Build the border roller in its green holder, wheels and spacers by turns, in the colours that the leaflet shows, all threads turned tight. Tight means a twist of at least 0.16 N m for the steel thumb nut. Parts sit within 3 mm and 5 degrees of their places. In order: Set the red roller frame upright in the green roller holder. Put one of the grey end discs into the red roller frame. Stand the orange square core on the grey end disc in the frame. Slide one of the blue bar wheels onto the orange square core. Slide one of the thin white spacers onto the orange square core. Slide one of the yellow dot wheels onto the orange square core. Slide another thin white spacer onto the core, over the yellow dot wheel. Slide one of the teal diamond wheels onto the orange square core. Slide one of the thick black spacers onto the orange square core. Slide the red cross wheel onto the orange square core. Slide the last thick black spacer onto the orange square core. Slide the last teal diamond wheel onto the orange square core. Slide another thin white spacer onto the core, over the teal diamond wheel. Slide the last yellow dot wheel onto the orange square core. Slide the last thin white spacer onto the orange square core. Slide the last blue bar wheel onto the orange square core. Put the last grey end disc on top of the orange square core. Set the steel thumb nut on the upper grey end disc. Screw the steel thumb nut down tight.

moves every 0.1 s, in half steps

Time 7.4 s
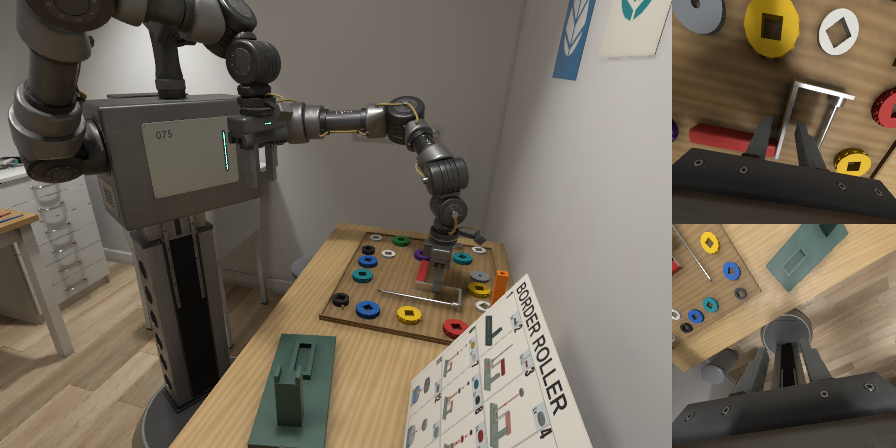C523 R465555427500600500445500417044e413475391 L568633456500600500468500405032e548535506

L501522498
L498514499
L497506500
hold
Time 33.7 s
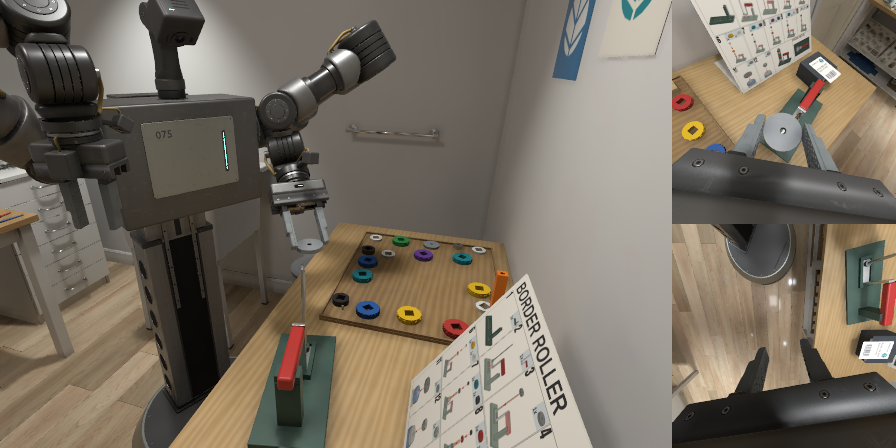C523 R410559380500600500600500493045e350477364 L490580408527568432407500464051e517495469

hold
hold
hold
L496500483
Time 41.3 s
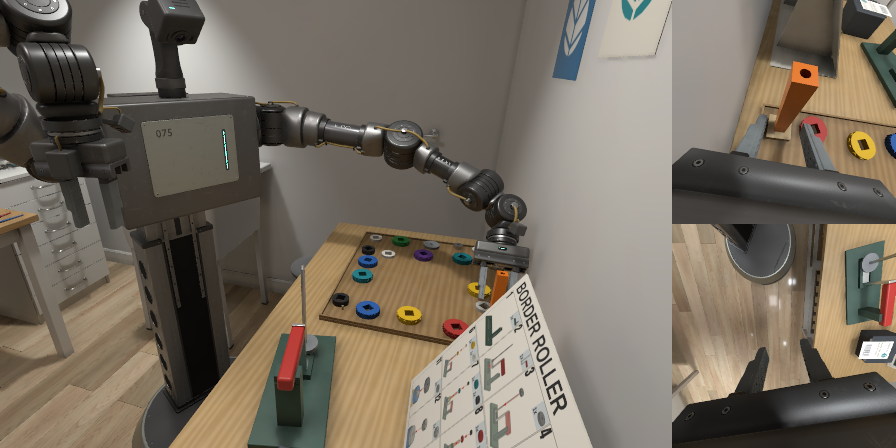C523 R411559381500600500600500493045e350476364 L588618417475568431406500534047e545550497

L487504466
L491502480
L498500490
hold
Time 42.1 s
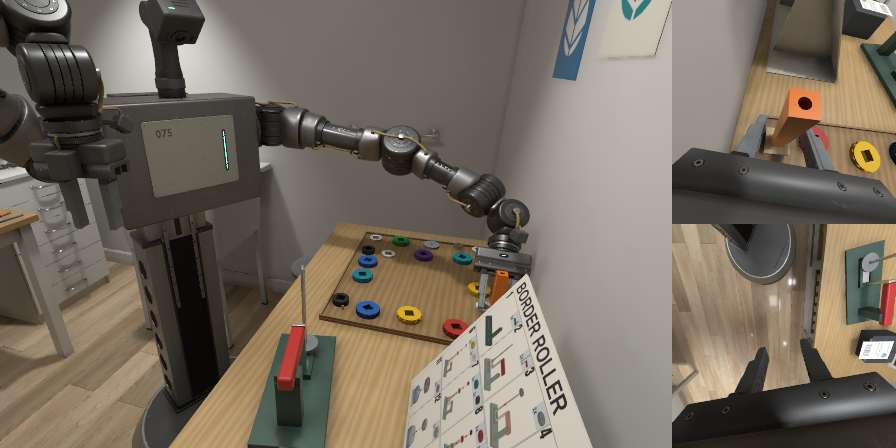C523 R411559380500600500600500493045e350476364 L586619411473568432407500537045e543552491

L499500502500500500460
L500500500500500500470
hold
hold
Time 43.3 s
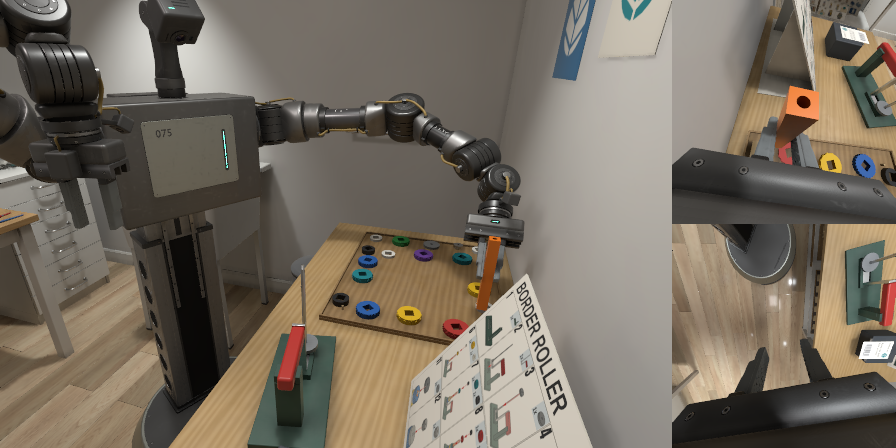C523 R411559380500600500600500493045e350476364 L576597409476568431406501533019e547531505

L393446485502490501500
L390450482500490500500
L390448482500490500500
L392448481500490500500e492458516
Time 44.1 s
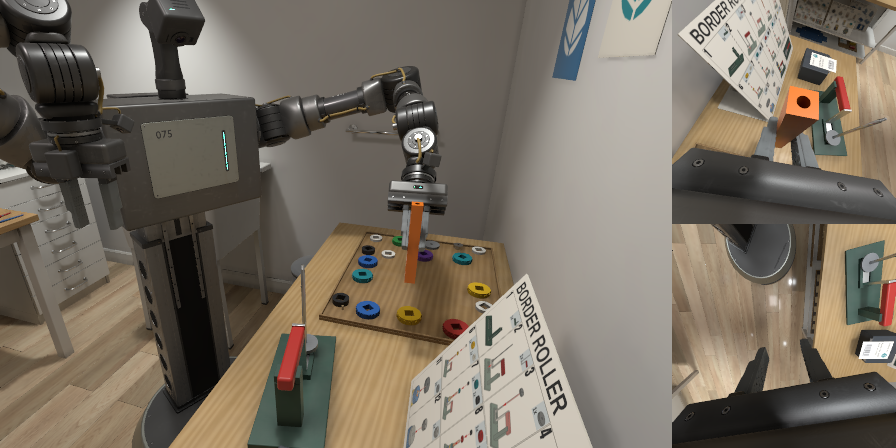C523 R411559380500600500600500493045e350477364 L535577402486568428402500519019e545515514

L390448482502492501500
L392448481500492500500
L392450481500490500500
L392452484500490500500e460434444
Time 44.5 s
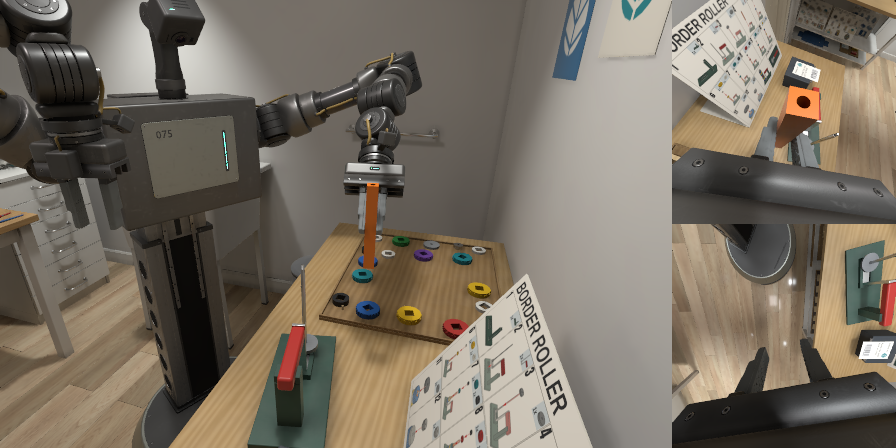C523 R411559380500600500600500493045e350477364 L515568399491568427401500513019e541506507

L395458483500490500500
L399470484500492500500
L409488485
L425504488
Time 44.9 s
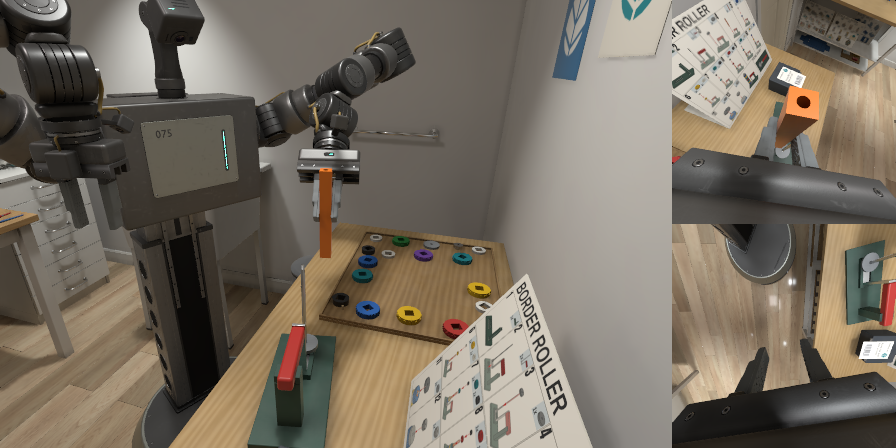C523 R410559380500600500600500493045e350477364 L495562396495568427400500507019e533495495

L447512492
L465512495
L478508498
hold
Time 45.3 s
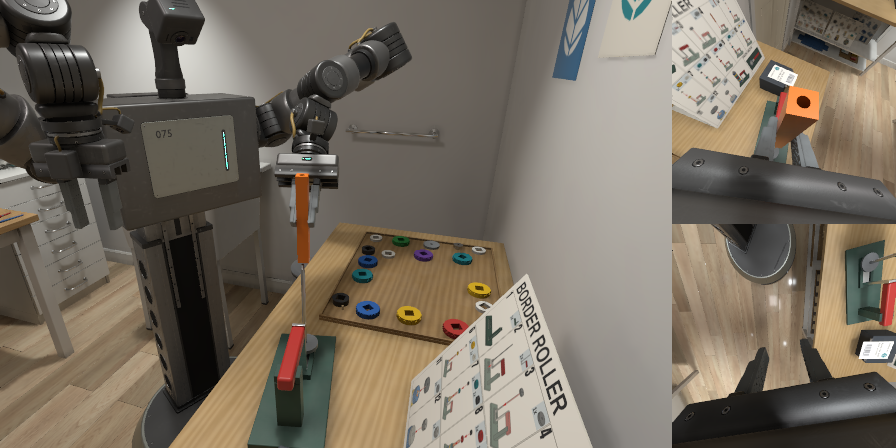C523 R411559380500600500600500493045e350477364 L487564395495568427400500507019e529494489

hold
hold
hold
hold
L502506501
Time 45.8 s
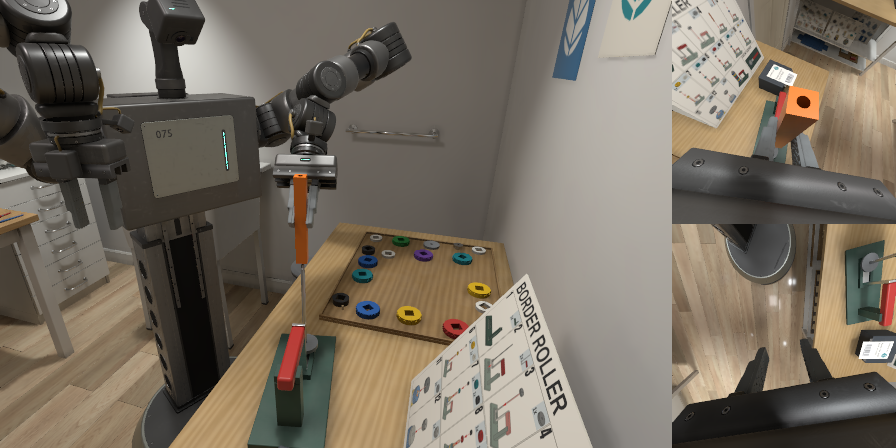C523 R411559380500600500600500493045e350477364 L487564395495568427400500507019e529494489

L500512500500502500500
L500516500
L500514500
hold
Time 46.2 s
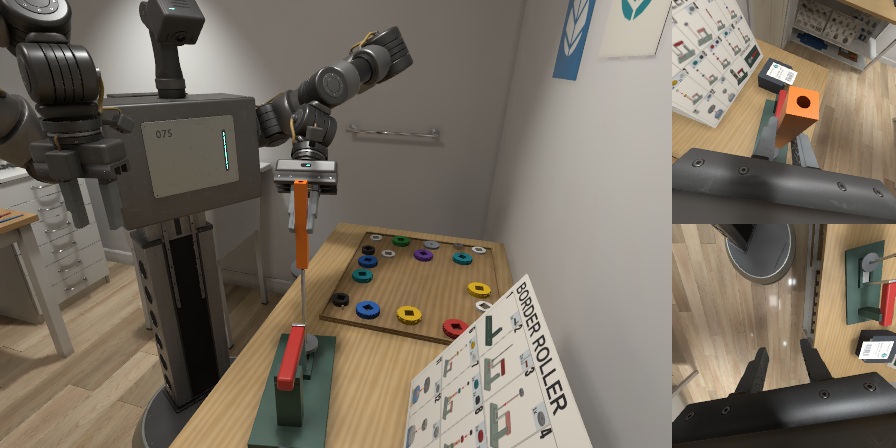C523 R411559380500600500600500493045e350477364 L487567395494568427400500508019e530496488

hold
L499500502
hold
hold
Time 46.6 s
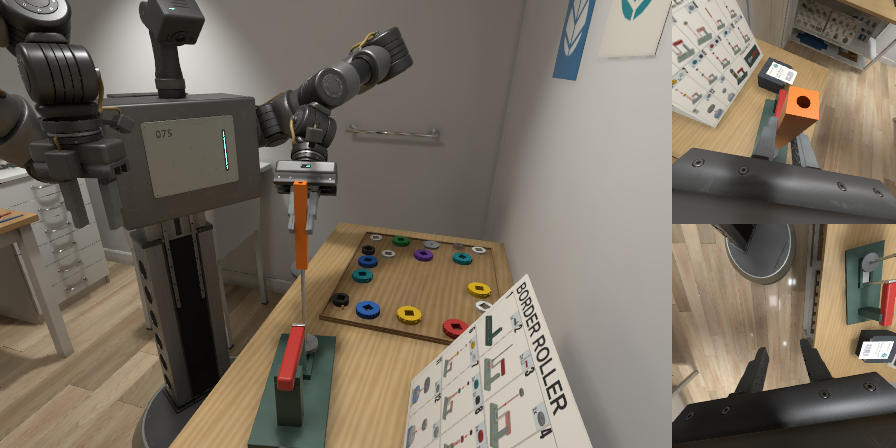C523 R410559380500600500600500493045e350477364 L487567395494568427400500508019e530496488

L500520500e498506493
L500540500
L500560500
L500566500
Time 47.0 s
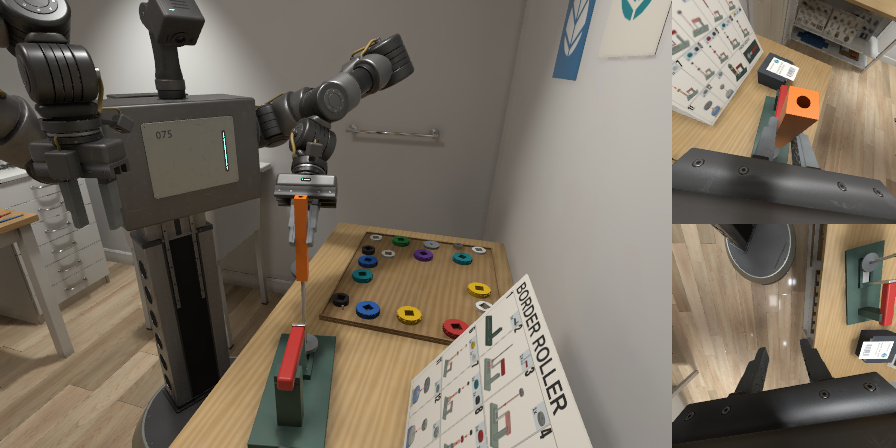C523 R410559380500600500600500493045e350477364 L487573395494568427400500508019e531499486

L502574501
L502574501
L500572500
L499572502e511554480
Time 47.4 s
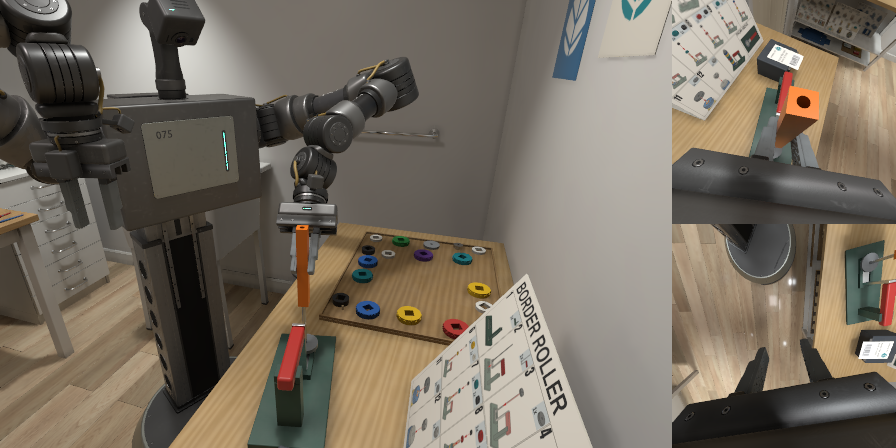C523 R411559380500600500600500493045e350477364 L487589395494568427400500508019e534511482

L499572502e510556482
L500572500
L500568500
L500560500
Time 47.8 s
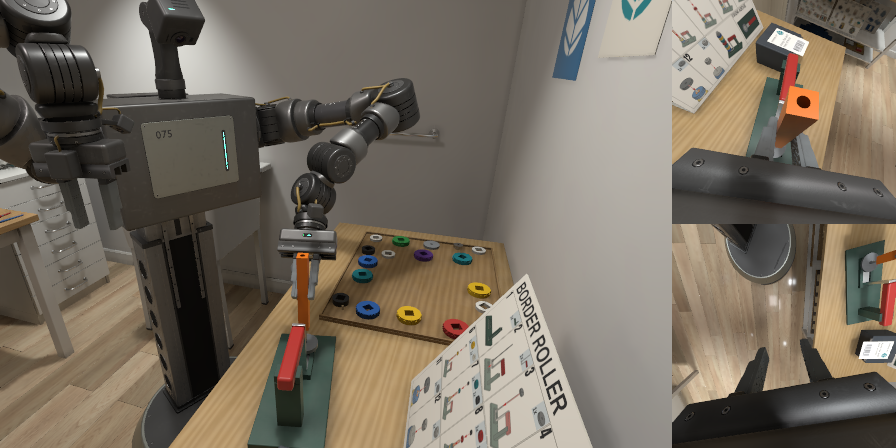C523 R411559380500600500600500493045e350477364 L487602395494568427400500508019e536522479

L500550503
L499540502
L500528500
L500518500
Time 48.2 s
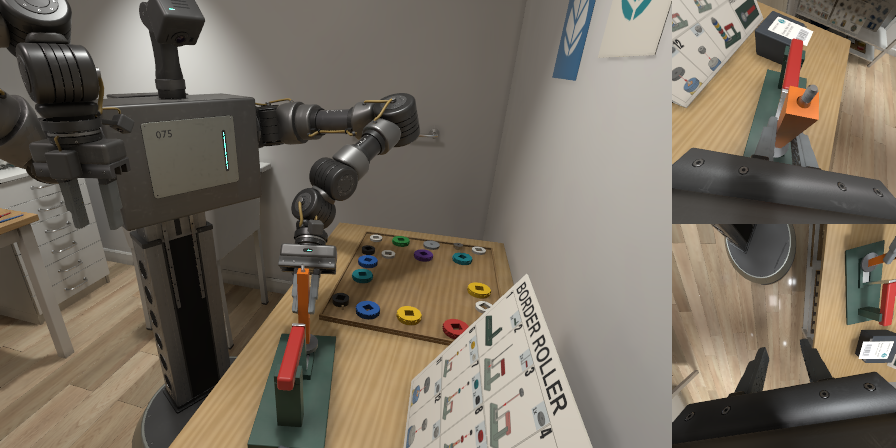C523 R411559380500600500600500493045e350477364 L487609395494568427400500508019e538531478

hold
hold
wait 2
L500500500500500500521
hold
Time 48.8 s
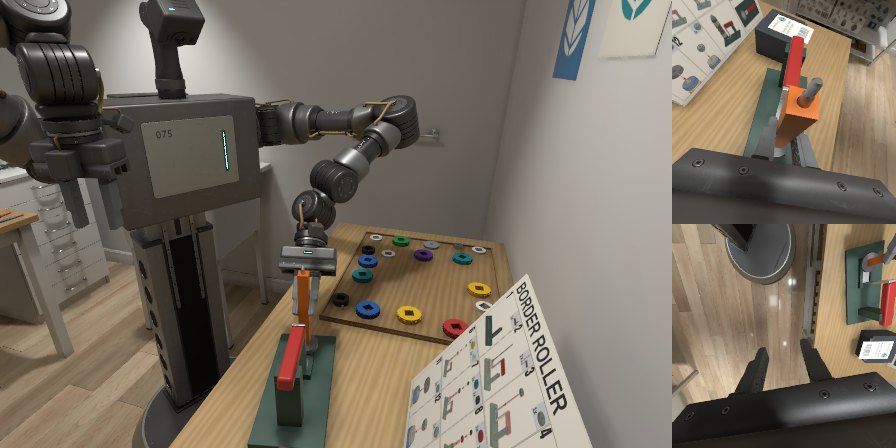C523 R411559380500600500600500493045e350477364 L487610395494568427400500508019e538532478

hold
hold
hold
hold
L500496510
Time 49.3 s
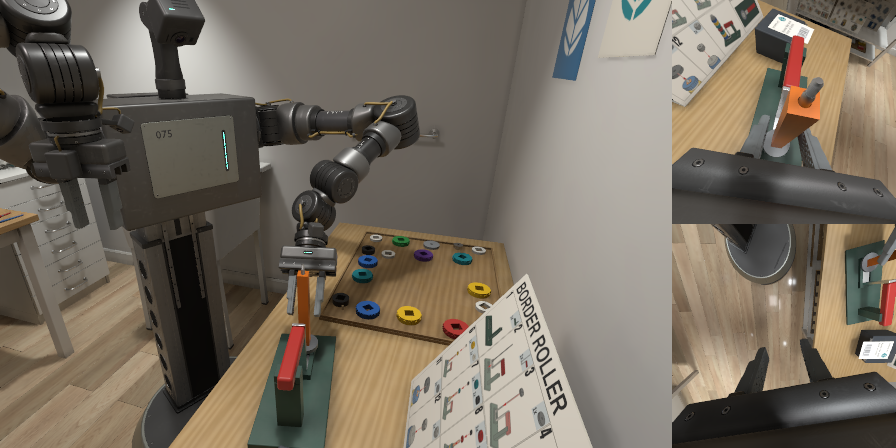C523 R411559380500600500600500493045e350477364 L487610395494568427400500508040e538532478

L502490530
L511488556500496500503
L526490578500490500500e524482559
L542502584500482500508
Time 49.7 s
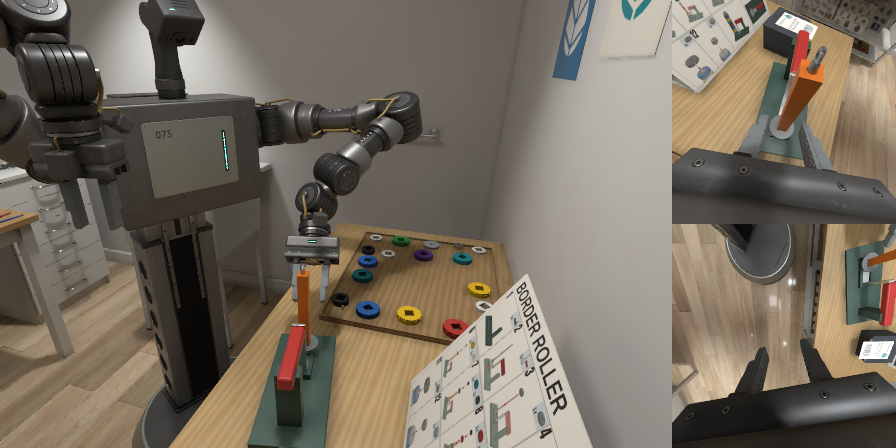C523 R410559380500600500600500493045e350477364 L489609403496568427400500505043e541530485

L560516575500472500500
L573530560500464500506
L581536553500460500500
L579540552502460501506
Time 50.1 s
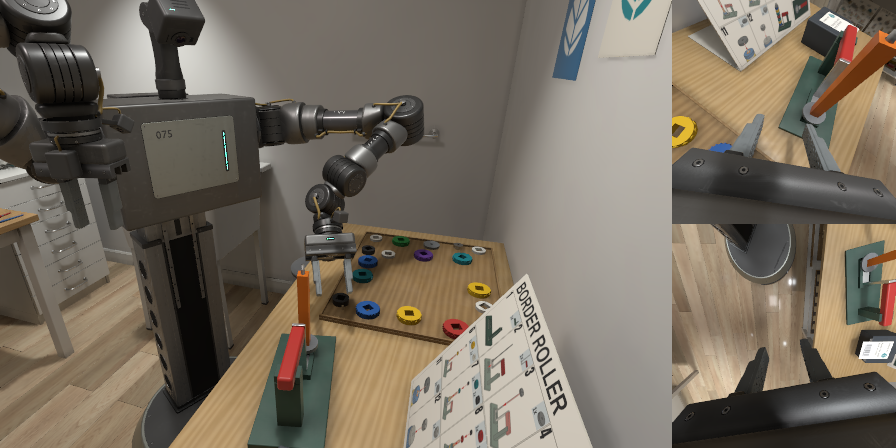C523 R411559380500600500600500493045e350477364 L503614417514568428402500481060e545533496

L579540555501458498500e512538539
L576542555501462498503e513542544
L569546554500468500500e513550560
L557550547500478500500
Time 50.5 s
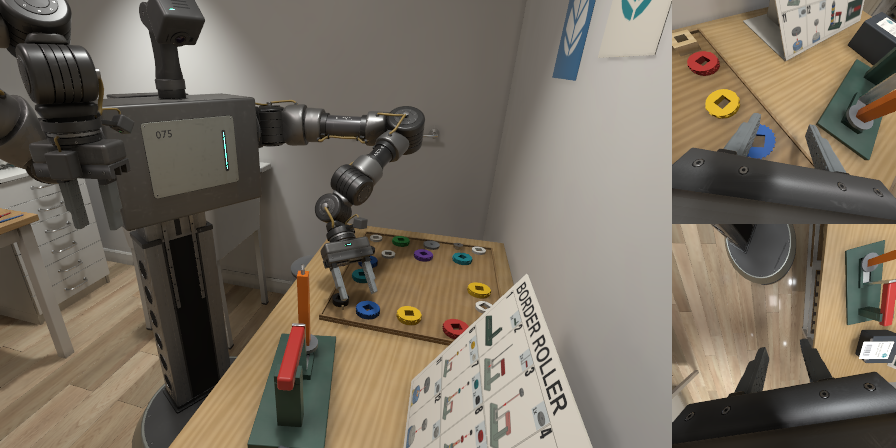C523 R410559380500600500600500493045e350477364 L517622428530568433409500459063e548541505

L540548536500488500500
L525540526
L514528517
L508516509
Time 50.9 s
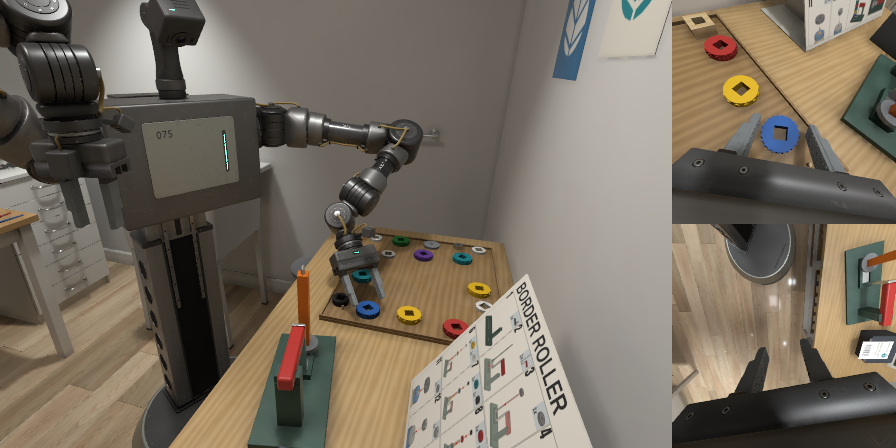C523 R411559381500600500600500493045e350477364 L522629432532568435410500456063e549551517

hold
hold
hold
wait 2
L498514499
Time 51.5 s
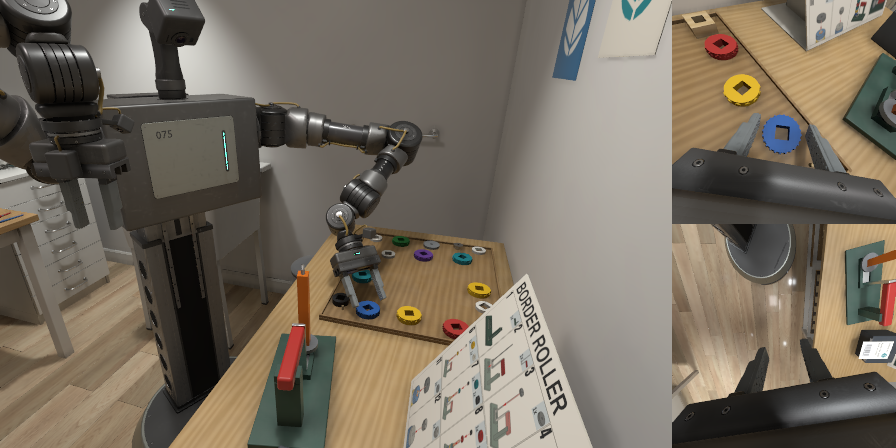C523 R411559380500600500600500493045e350477364 L522630432532568434410500456063e549553519

L498526496
L500530497
L500520497
L500512500
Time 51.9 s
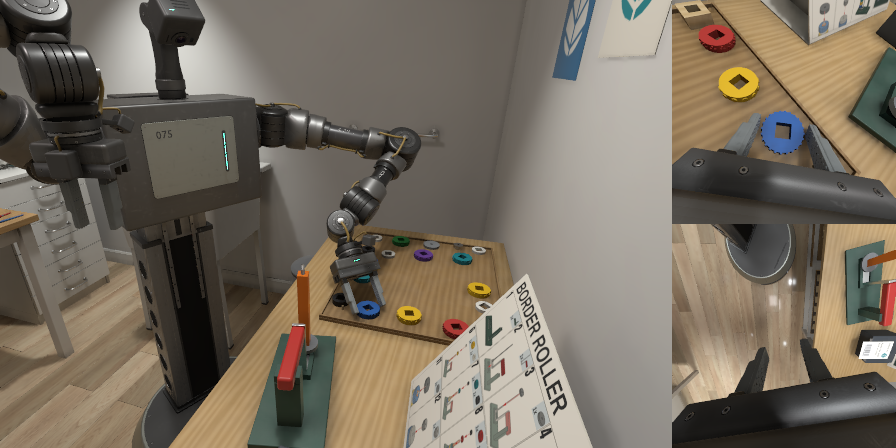C523 R411559380500600500600500493045e350477364 L522634432532568434410500456063e548558519

hold
hold
hold
L500500500500500500460
L500500500500500500460
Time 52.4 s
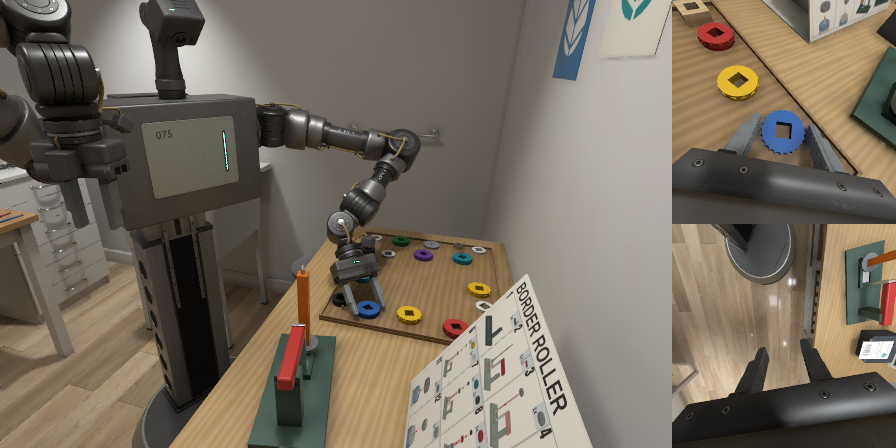C523 R411559380500600500600500493045e350477364 L522635432532568434410500456063e548558519

L500500500500500500460
L500500500500500500490
L500496500500500500490
L500478500500500500490
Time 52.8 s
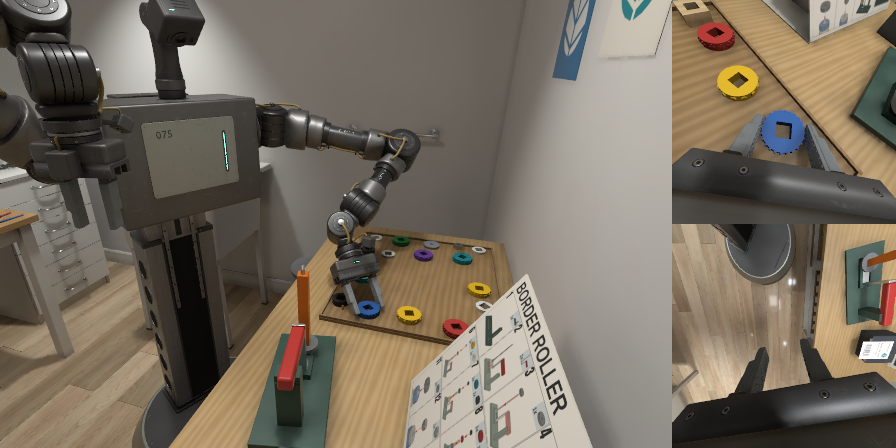C523 R411559380500600500600500493045e350477364 L522635432532568434410500456057e548558519

L497454497
L486426486500508500500e509420466
L473408473500516500500e505396450
L461400460501524498500
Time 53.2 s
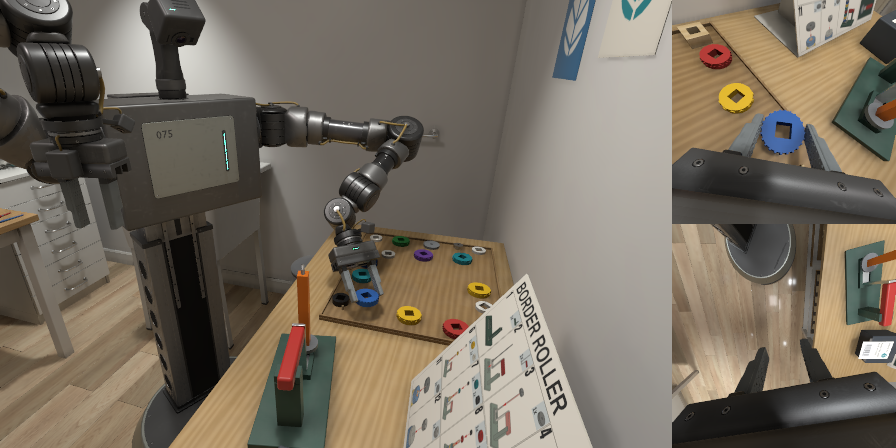C523 R411559381500600500600500493045e350477364 L520623429529568432408499460057e549546515

L451400449501530498500
L445402444503532500500
L443402443502534501500
L442402445500534500500e478408467
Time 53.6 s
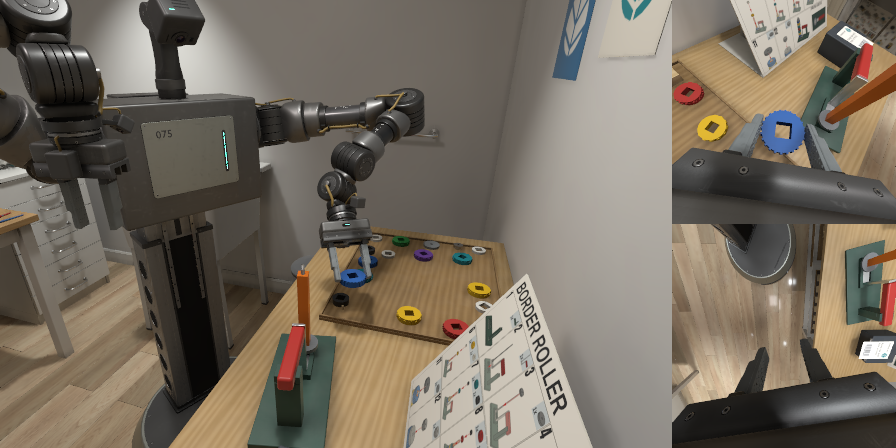C523 R411559380500600500600500493045e350477364 L510604419515568428402500480057e547527505

L444404446500534500500e478422474
L444402446500534500500e475424477
L443406443500534500500e475434480
L442422442500530500500
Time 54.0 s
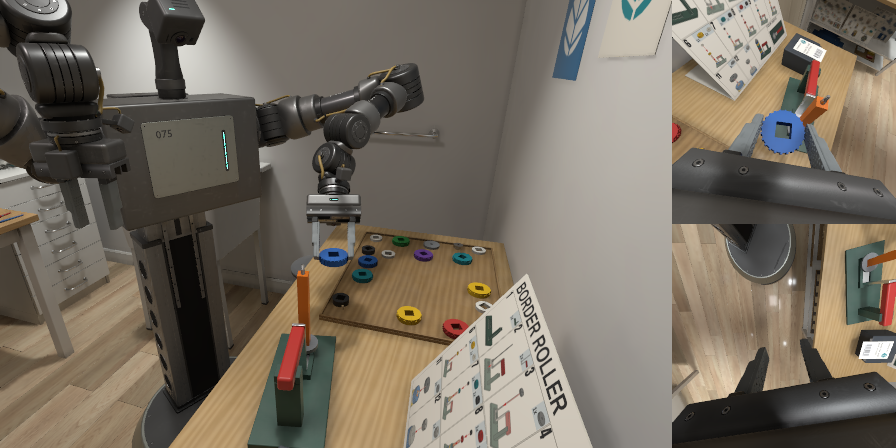C523 R411559380500600500600500493045e350477364 L500586409499568427400500502057e542512500

L440444441500524500500
L446474446500514500500
L457498452
L471512466
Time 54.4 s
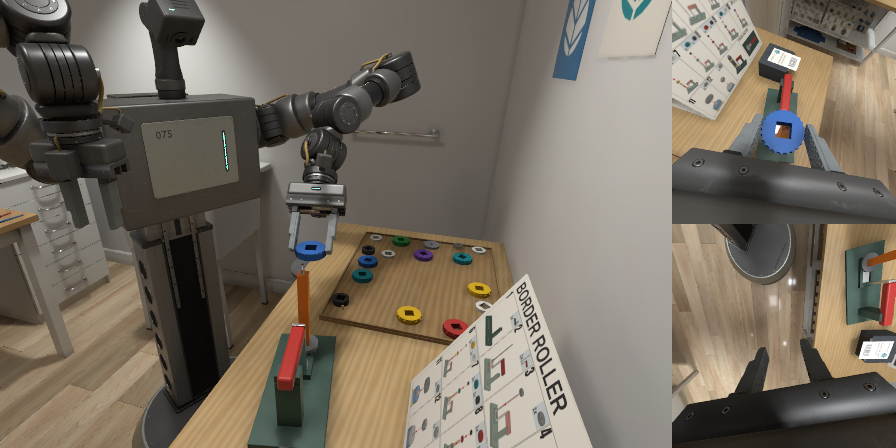C523 R410559380500600500600500493045e350477364 L489579399491569428401500513057e537508490

L481510479
L489504491
hold
L500500500
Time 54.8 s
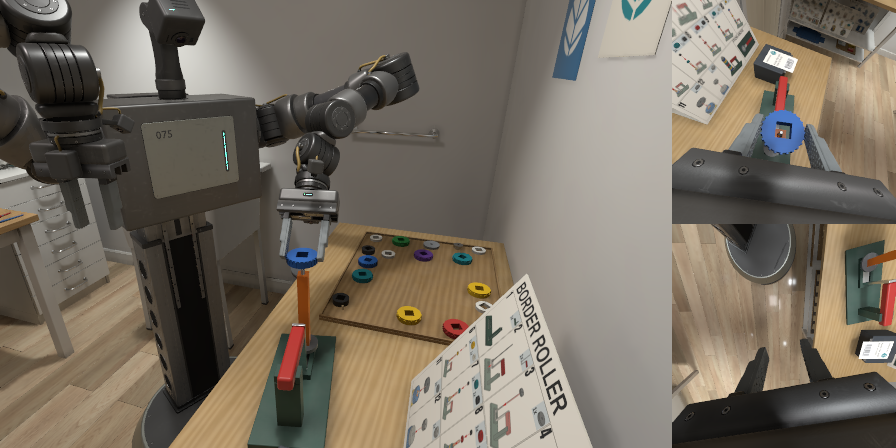C523 R411559380500600500600500493045e350477364 L487581396491568428401500513057e535508485

hold
hold
hold
L500512500
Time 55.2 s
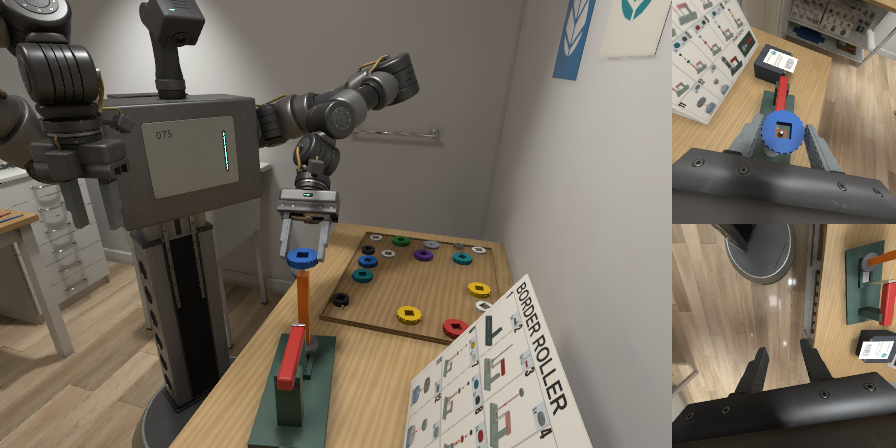C523 R411559380500600500600500493045e350477364 L487581396491568428401500513057e535509486

L500526500499502502500
L501534498
L501528498e504520493
L501520498
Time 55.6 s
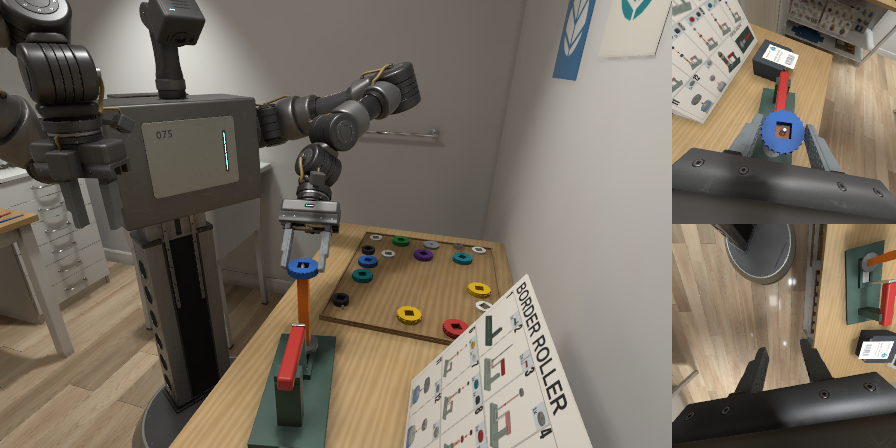C523 R411559380500600500600500493045e350477364 L487586395490568427401500513057e537513485

L499512502
L499506502
hold
hold
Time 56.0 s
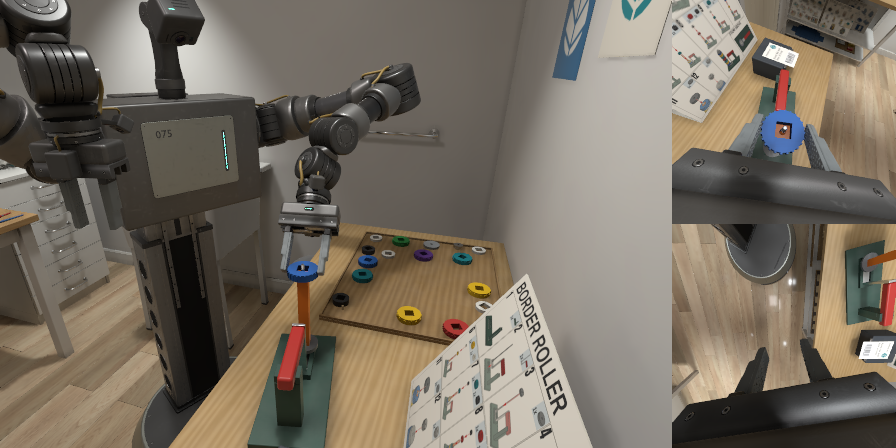C523 R410559380500600500600500493045e350477364 L487588395490568427401500514057e537514484

hold
L500500500
L500510500
L500528500
L500550500
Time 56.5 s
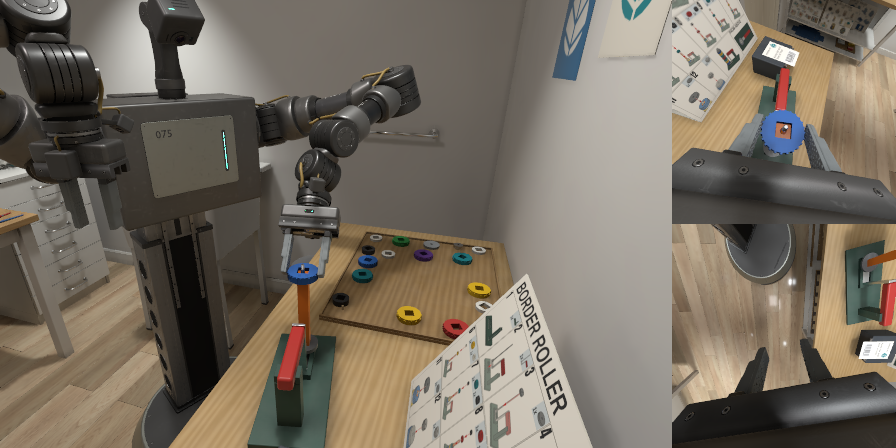C523 R410559380500600500600500493045e350477364 L487590395490568427401500513057e537516484

L500568500
L500578500
L499582502e507570488
L499582502
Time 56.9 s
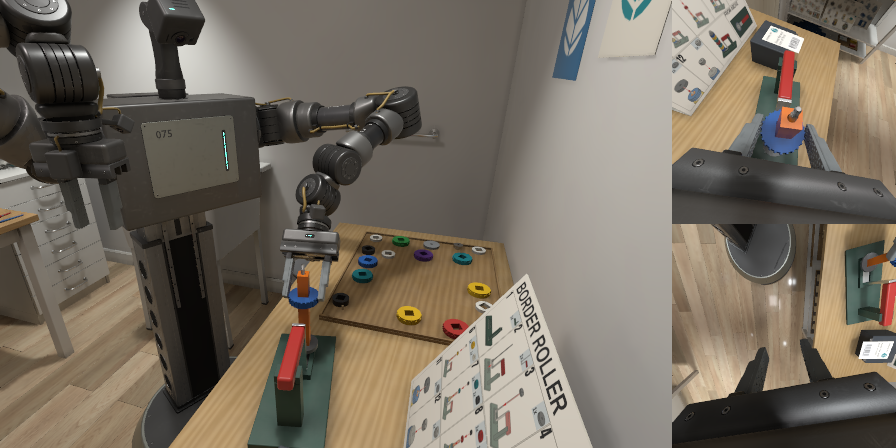C523 R411559380500600500600500493045e350477364 L487604395490568428401500513057e539528482

L499580502
L499578502
L502570501500498500500
L500560500
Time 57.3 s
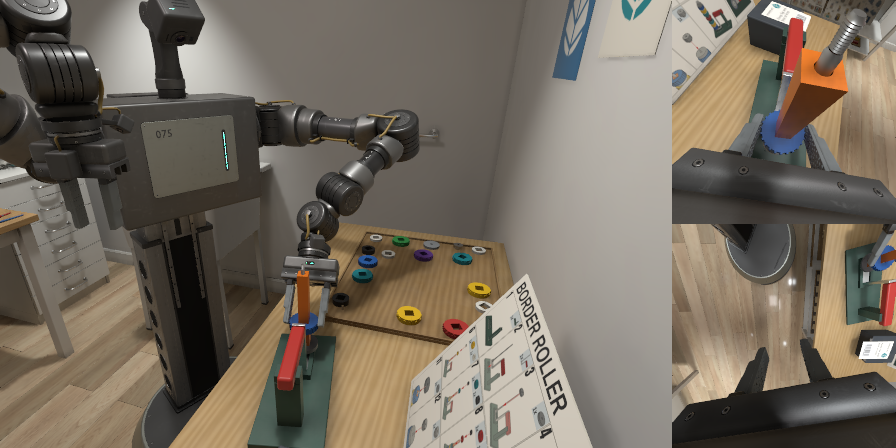C523 R411559380500600500600500493045e350477364 L487618395490568428401500513057e540542481

L500548500
L500536500
L500524500
L500514500
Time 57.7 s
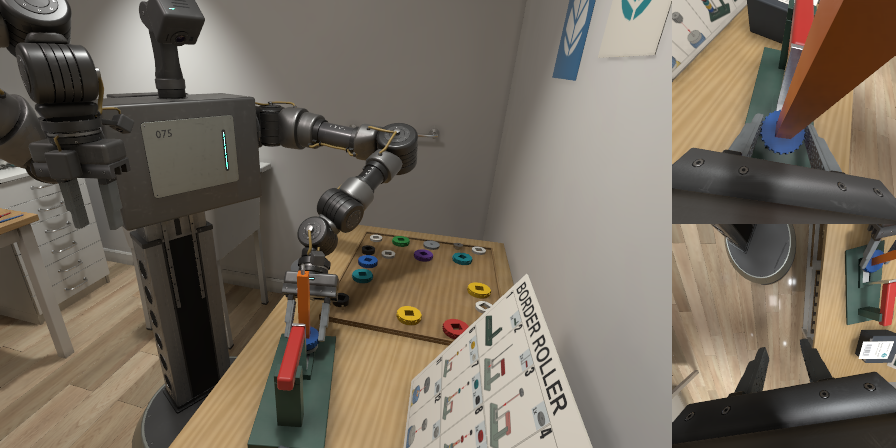C523 R411559380500600500600500493045e350477364 L487626395491568428401500513057e540549481

hold
hold
L499500502
hold
L500500500500500500510
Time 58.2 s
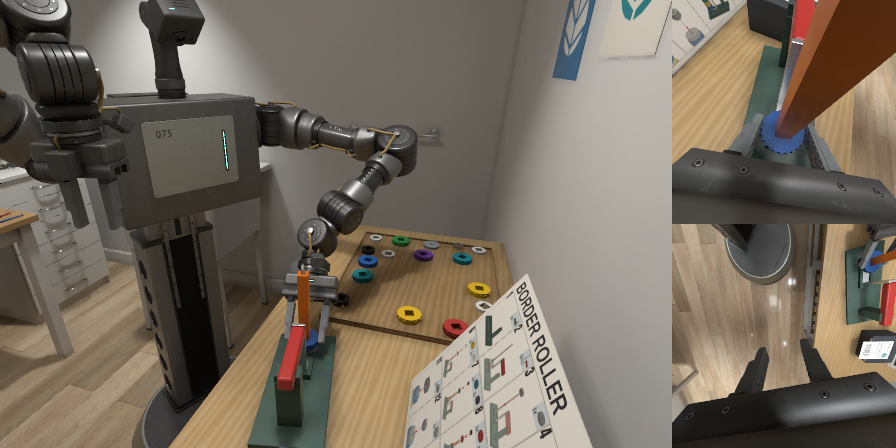C523 R411559380500600500600500493045e350477364 L487627395491568427401500513057e540550482

L500500500500500500508
hold
hold
L500498503e501490498
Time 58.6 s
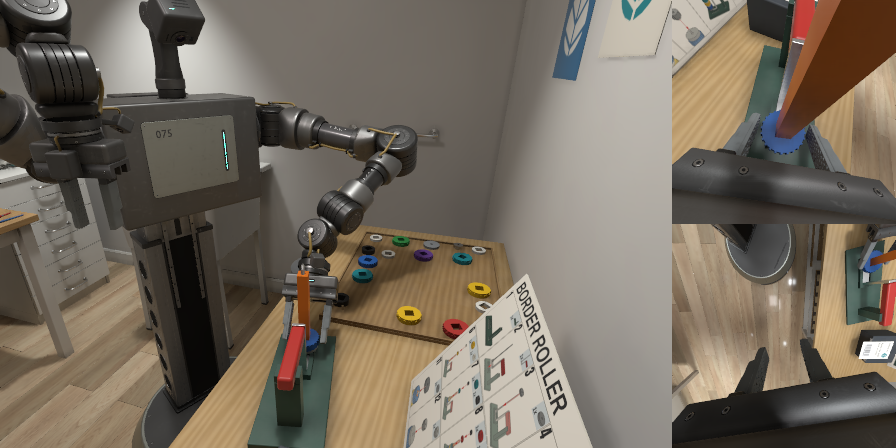C523 R411559380500600500600500493045e350477364 L487627395491568427401500513065e540550482

L503492521
L507486545
L516482575500502500500
L525480596500504500497
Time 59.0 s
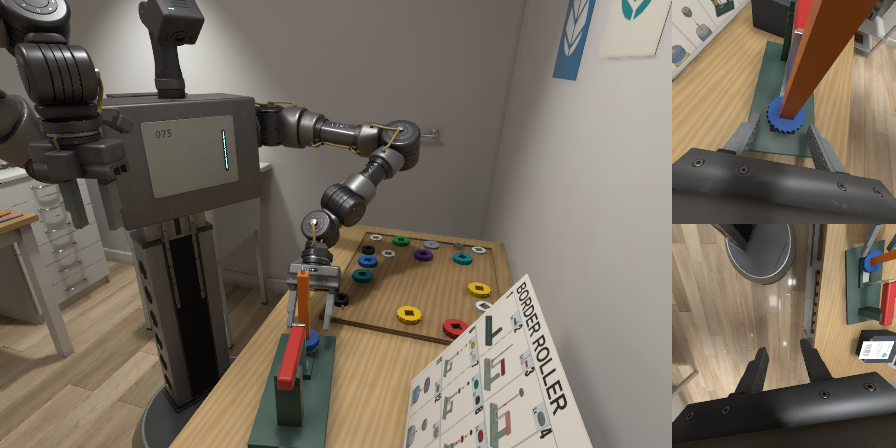C523 R410559380500600500600500493045e350477364 L489624405490568428401500513065e542548487

L539484607500506500500
L549492607500508500500e532496638
L556498605500510500500e523494646
L559498605500510500497
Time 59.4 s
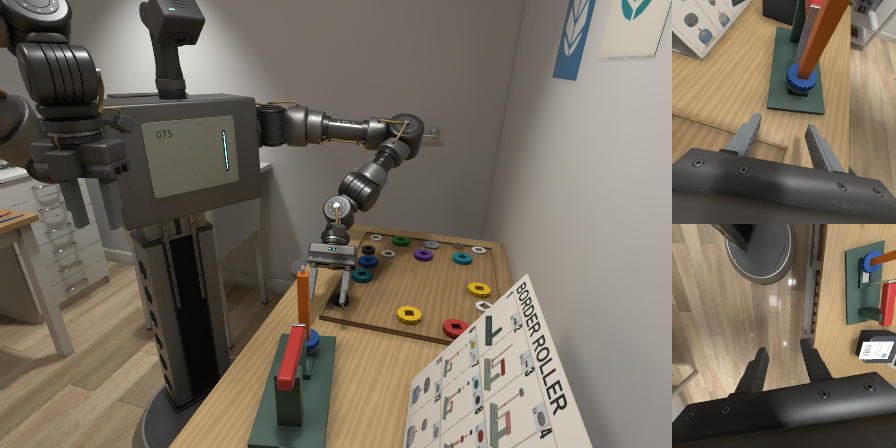C523 R411559380500600500600500493045e350477364 L498623425487568428402500519059e549547513

L559496605499510502500e499502662
L559496605500510500500e488504663
L560498606502510501500
L560498606502508501496
